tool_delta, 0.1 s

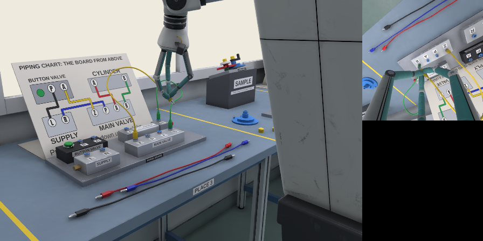R -33 213 961, -8 97 24, -96 -14 25, 1, tips 0 -3 194, 9 2 197, -9 2 197. Base. Camera 1187, 0 29 96, 100 -1 0

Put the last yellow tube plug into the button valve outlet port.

R515550498480499515512t500509496i477490489m523490489 B500500500
